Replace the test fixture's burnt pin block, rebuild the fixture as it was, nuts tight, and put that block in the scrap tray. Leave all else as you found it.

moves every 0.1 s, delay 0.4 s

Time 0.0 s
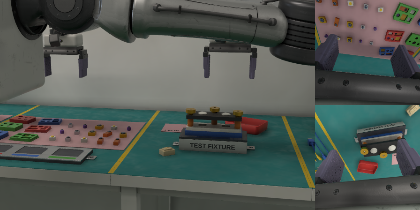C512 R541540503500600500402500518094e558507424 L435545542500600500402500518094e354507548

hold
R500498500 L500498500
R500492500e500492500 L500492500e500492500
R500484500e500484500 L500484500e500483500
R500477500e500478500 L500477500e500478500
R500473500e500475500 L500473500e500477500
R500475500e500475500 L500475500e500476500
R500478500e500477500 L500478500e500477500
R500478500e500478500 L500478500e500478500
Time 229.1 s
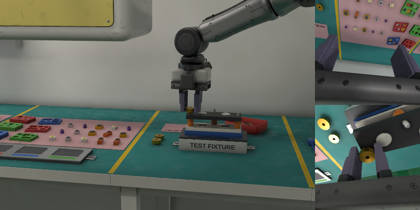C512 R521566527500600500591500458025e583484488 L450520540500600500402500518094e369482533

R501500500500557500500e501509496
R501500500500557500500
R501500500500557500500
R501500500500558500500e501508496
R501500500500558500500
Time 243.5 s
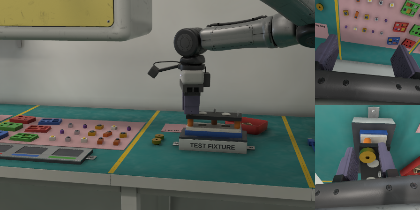C512 R521566527500600500492500600037e584504478 L450520540500600500402500518094e369482533

R500500500500442500500
R500500501500442500500
R499500500500443500500
R500500500500443500500e499488506
R500500500500443500500
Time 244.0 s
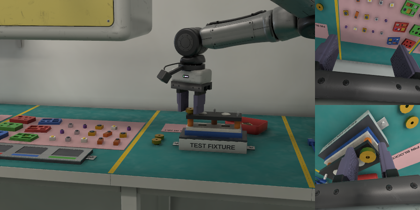C512 R521566526500600500414500550037e585499480 L450520540500600500402500518094e369482533

R500499501500443500500
R500500499500443500500
R500500499500442500500e499489505
R500500500500442500500
R500500501500443500500
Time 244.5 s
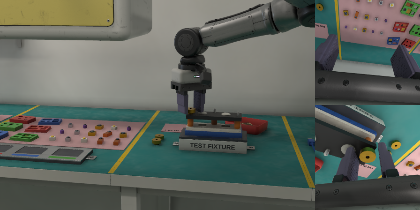C512 R521566527500600500416500446037e585494483 L450520540500600500402500518094e369482533

R500500500500443500500e498490505
R500500500500442500500
R500500500500443500500
R500500500500443500500e498489505
R500500500500442500500
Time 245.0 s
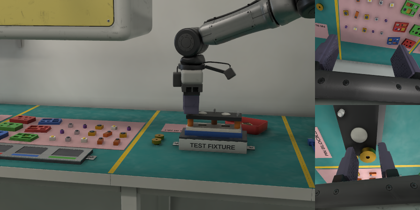C512 R521566527500600500509500400037e584489485 L450520540500600500402500518094e369482533

R500499500500442500500
R500500500500443501500
R500500500500443501500e498489504
R500500500501447500478
R500500500500466500500
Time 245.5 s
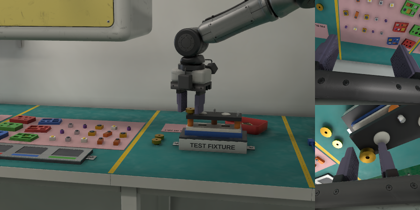C512 R521566527501600500593500462037e583483488 L450520540500600500402500518094e369482533

R500500500500488500500
hold
R500500500500505500500
R500500500500525500500
R500500500500546500500
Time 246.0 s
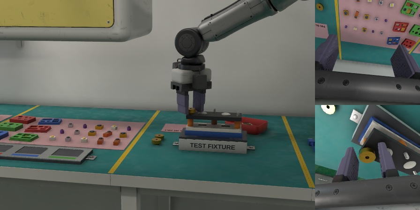C512 R521566527500600500585500552035e581479490 L450520540500600500402500518094e369482533

R500500500500556500500e502506497
R500500500499557500500
R500500500499557500500
R500500500500557500500
R500500500500558500500
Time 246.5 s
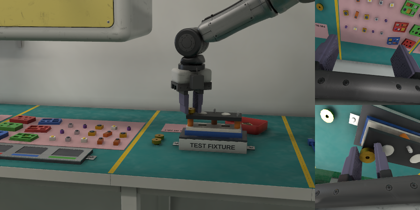C512 R521566527500600501600500509025e582482489 L450520540500600500402500518094e369482533

R500500500500558500500e501507497
R500500500500557500500
R500500500500557500500
R500500500500557500500
R500500500499558500500e500509497
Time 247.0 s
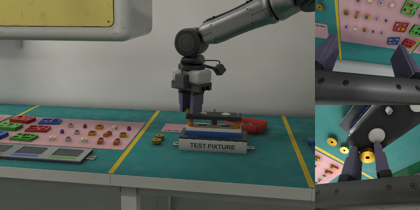C512 R521566527500600500563500422025e583486487 L450520540500600500402500518094e369482533

R500500500499558500500
R500500500500558500500
R500500500500558500500e501508496
R500500501500557500500
R500500501500557500500
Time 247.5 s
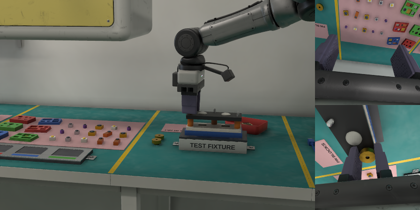C512 R521566527500600500451500413025e584492484 L450520540500600500402500518094e369482533

R500500501500558500500
R500500501500558500500e501509495
R500500501500557500500
R500500501500557500500
R500500501500558500500e500509495
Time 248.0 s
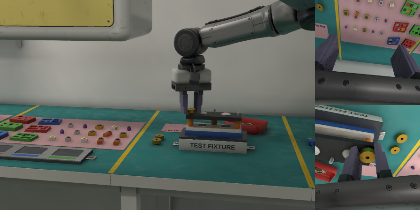C512 R521567527500600500400500503025e585498481 L450520540500600500402500518094e369482533

R501500501500557500500
R501500501500554500512
R501500500500533500500
R501500500500512500500
hold
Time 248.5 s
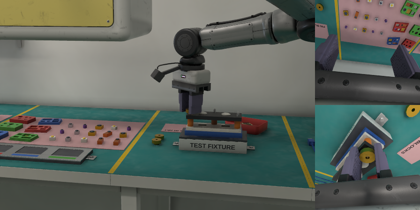C512 R520567527500600500447500585025e584502479 L450520540500600500402500518094e369482533

hold
hold
hold
hold
R500500500500476500500e501492504
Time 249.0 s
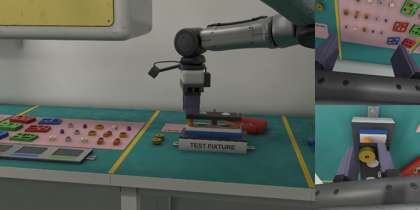C512 R521566527500600500497500600037e584505477 L450520540500600500402500518094e369482533

R499500500500451500500
R500499501500443500500
R500500500500443501500e501489505
R500500500500443501500
R500500500500443500500
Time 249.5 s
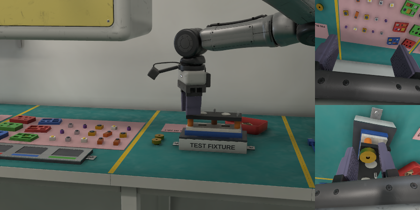C512 R521567527500600500471500596037e584504478 L450520540500600500402500518094e369482533

R500500500500443500500e499489506
R500500500500442500500
R500499501500442500500
R500500500500443500500e499490505
R500500500500443500500
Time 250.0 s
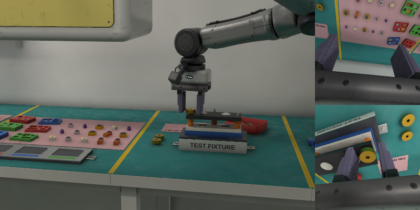C512 R521567527500600500402500520037e585499481 L450520540500600500402500518094e369482533

R500500500500443500500
R500500500500443500500e499489505
R500500500500442500500
R500500500500442500500
R500500500500443500500e499491504
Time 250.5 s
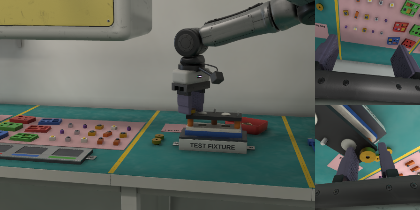C512 R521567527500600500446500416037e584492484 L450520540500600500402500518094e369482533

R500500500500442500500
R500499500500442501500e498488505
R500500500500443501500
R500500500500443500500
R500500500500443500500
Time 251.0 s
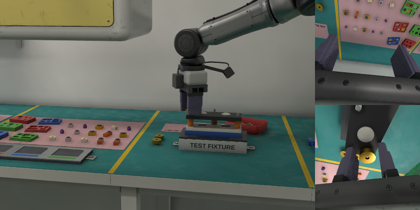C512 R521567527500600500540500408037e584488486 L450520540500600500402500518094e369482533

R500499500500443500500e497489505
R500500500501443500500
R499500501501446500478
R500500500500466500500
hold
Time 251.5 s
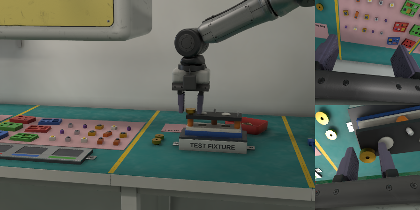C512 R521567527500600500600500493037e582483488 L450520540500600500402500518094e369482533

hold
R500500500500504500500
R500500500500524500500
R500500500500546500500e502506497
R500500500500556500500
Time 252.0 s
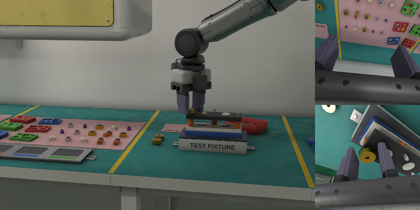C512 R521567527500600500585500553032e581479490 L450520540500600500402500518094e369482533

R500500500500557500500
R500500500500557500500e502507497
R500500500500557500500
R500500500500558500500
R500500500500558500500
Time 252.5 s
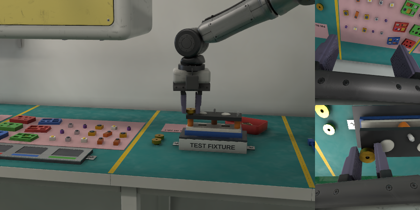C512 R521567527500600500599500487025e582482489 L450520540500600500402500518094e369482533

R500500500500558500500e502507496
R500500500500557500500
R500500500500557500500
R500500500500558500500
R500500500500558500500e501509496
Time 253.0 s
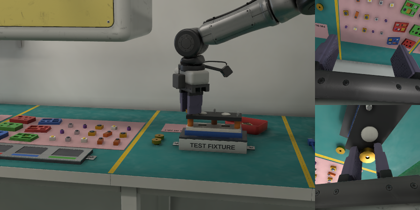C512 R521567527500600500534500406025e584487486 L450520540500600500402500518094e369482533

R500500500500558500500
R500500500500558500500
R500500501500557500500e501510495
R500500501500557500500
R500501501500557500500e500508496
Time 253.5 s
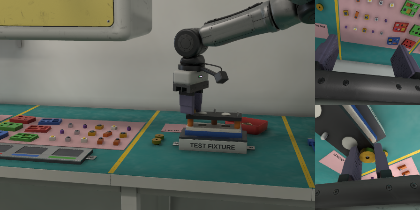C512 R521567527501600500433500426025e584492484 L450520540500600500402500518094e369482533

R500501501500558500500
R500501501500557500500
R500501501500558500500e500511495
R500501501500556500500
R500501500500548500500
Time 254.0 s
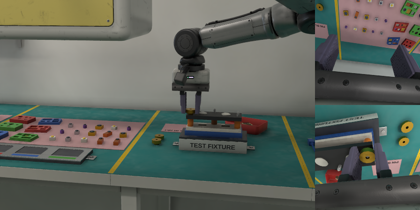C512 R521567527500600500403500525025e585498481 L450520540500600500402500518094e369482533

R500501500500539500500e500505497
R500501500500532500500
R500500500500525500511
R500500500500516500500
hold
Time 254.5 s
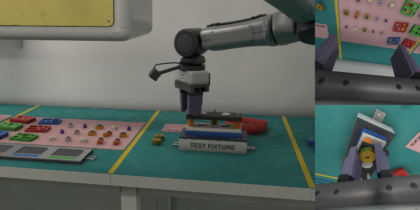C512 R521567527500600500467500594026e584503478 L450520540500600500402500518094e369482533

hold
hold
hold
R499493500
R499485501500499500500
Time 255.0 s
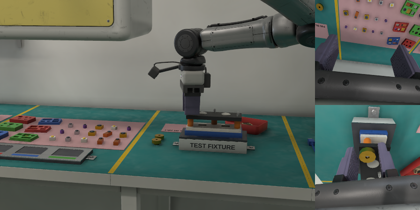C512 R521567527500600500496500600036e584505478 L450520540500600500402500518094e369482533

R496475503500493500500
R491471506500486500500
R484478512500479500500
R477490517500474500500e483492523
R472507521500465500500e475498527
R470522523500457500500e471505526
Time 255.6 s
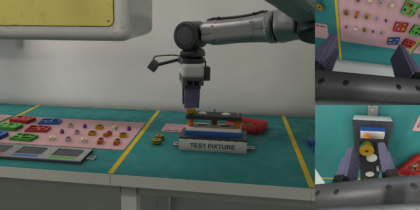C512 R519559528500600500490500599036e584501480 L450520540500600500402500518094e369482533

R473535520500451500500e470511522
R478543516500450501500e472514516
R485546510500457501500e476516510
R491543506501467500500e482515505
R497533503501480500500
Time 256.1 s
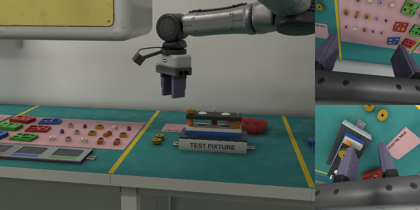C512 R508559537500600500439500579036e574500491 L450520540500600500402500518094e369482533

R499521500500490500500
R500510500
hold
hold
hold
